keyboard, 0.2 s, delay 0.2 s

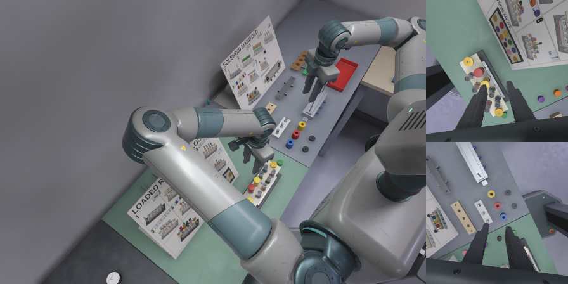R 351 798 708, -1 100 -1, 32 0 -95, 34. L 126 905 467, 0 100 -1, -56 1 83, 41. Base. Camera 1095, -1 85 53, 100 1 0

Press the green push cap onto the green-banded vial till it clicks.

R> d11 r5 w13 z2 L> d36 f15 w28 e3
